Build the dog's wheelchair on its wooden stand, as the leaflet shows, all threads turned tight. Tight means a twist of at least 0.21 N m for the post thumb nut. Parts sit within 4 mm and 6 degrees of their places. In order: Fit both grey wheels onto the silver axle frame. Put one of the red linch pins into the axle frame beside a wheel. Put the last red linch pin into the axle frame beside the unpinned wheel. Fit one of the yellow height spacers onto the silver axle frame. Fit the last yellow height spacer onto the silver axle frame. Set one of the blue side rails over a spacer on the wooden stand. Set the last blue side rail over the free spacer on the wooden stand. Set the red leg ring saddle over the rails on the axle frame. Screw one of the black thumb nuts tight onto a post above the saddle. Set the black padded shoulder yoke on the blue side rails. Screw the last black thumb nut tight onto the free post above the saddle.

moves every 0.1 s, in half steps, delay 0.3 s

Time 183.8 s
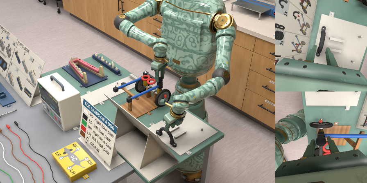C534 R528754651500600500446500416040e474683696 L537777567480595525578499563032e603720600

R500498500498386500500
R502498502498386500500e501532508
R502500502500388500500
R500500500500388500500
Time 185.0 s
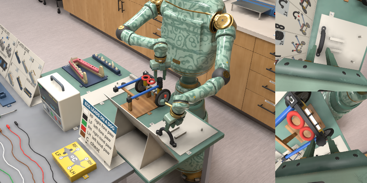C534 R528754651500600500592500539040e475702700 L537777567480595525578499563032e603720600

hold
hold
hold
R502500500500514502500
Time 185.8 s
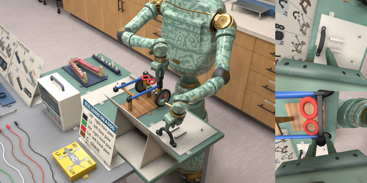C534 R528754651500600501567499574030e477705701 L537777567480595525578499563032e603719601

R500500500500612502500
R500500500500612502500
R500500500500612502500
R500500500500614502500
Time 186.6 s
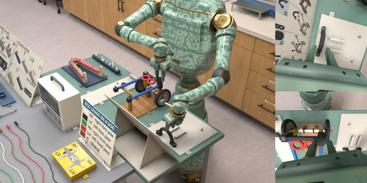C534 R528754651500600500571500429030e474694698 L537777567480595525578499563032e603719601

R500500502502614500500
R500502502502614500500
R500502502502614500500
R500502502500612500500
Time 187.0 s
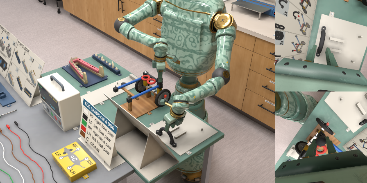C534 R528754651500600500493500400030e474688697 L537777567480595526578499563032e603719601

R500502502500612500500
R500502502500614500500
R500502502502614500500
R500502502502614500500
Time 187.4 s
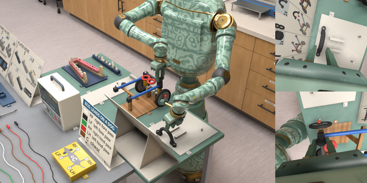C534 R528754651500600500428500431030e474681695 L538777567480595525578499563032e603719601

R500502502500612500500
R500502502500612500500e505478497
R500502502500614500500
R500502502500614500500
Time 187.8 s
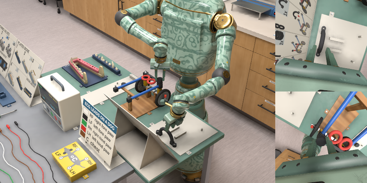C534 R528754651500600501402500519030e476675693 L537777567480595525578499563032e603719600

R500502502500612500500
R500502502500598500500
R500502502500558500500
hold
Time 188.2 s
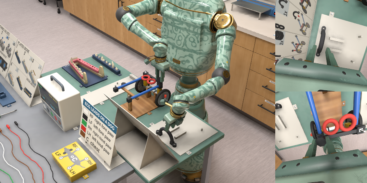C534 R528754651500600501441500581030e478669692 L537777567480595525578499563032e603719601

hold
R500500500500500500500
hold
hold
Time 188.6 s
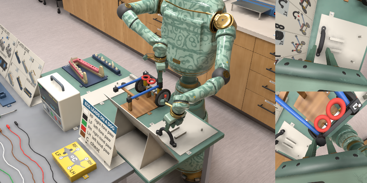C534 R528754651500600501494499600030e479665691 L537777567480595526578499563032e603719601

hold
hold
R500500502500500500510
hold
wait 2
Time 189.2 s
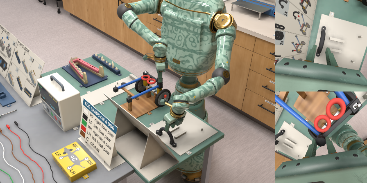C534 R528754651501600501494499600030e479665691 L537777567480595525578499563032e603719601

R502498500500472502500
R502500500500426502500
R500502500500396500500
R500500502500388498500
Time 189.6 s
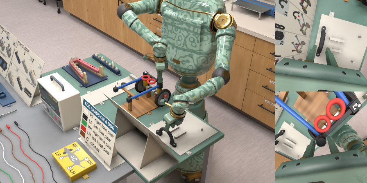C534 R528754651501600501494499600040e479665691 L537777567480595525578499563032e603719601

R500500502500386500500
R500500500500386500500
R502500500500386500500
R500498500500384500500e488536512
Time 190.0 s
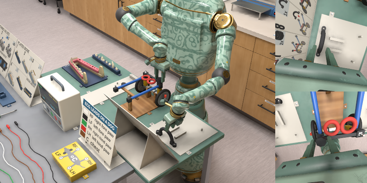C534 R528754651500600501426500567040e477670692 L537777567480595525578499563032e603719601

R500498502500384500500
R502500502500386500500
R502500500500386500500
R500500500500386500500
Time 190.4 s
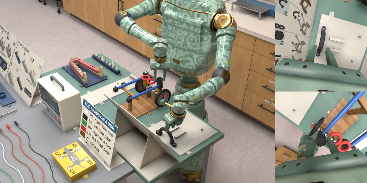C534 R528754651500600500400500498040e475677694 L537777567480595525578499563032e603719601

R500500500500386500500
R502500502500386500500
R502498500500386500500e499532508
R500500500500386500500
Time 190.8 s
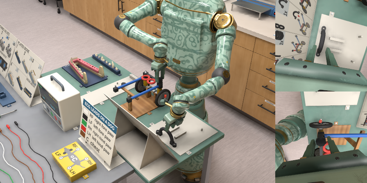C534 R528754651500600500436500423040e474683696 L537777567480595526578499563032e602719601

R500500500500386500500
R500500500500386500500
R500500500498386500500
R502500502498386500500e501532508
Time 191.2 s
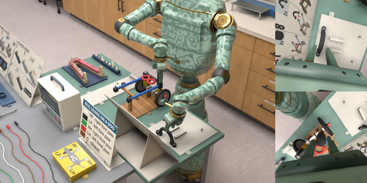C534 R528754651500600501526501404040e474689697 L537777567480595525578499563032e602719601

R502498502500386500500
R500498500500386500500
R500500500500410500500
R500500502500456500500
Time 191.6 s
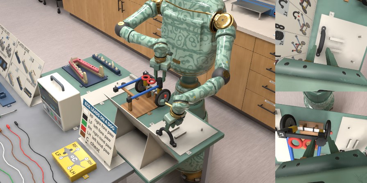C534 R528755651500600500585500447040e474695699 L537777567480595525578499563032e603719601

R502500502500490500460
hold
hold
hold
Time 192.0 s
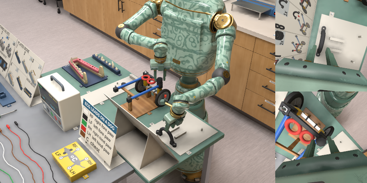C534 R528754651500600501600500507040e475699699 L537777567480595525578499563032e603719601

R500498500500524500500
R500498500500568500500e498490498
R500500500500600500500
R500500500500610502500
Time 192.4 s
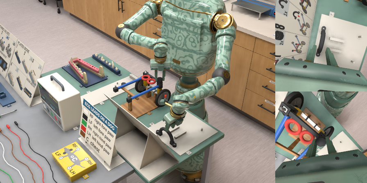C534 R528755651500600501600500504030e475699699 L537777567480595525578499563032e603719601

R500500500500612502500
R500500500500610500500
R500500500500610500500
R500500500500612500500
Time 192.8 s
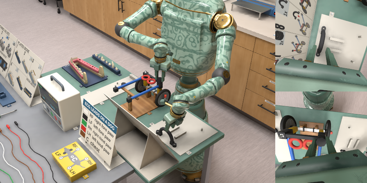C534 R528755651500600500578500437030e474695698 L537777567480595525578499563032e603719601

R500500502500612502500e501478494
R500500502500612502500
R500500502500612500500
R498500502500610500500
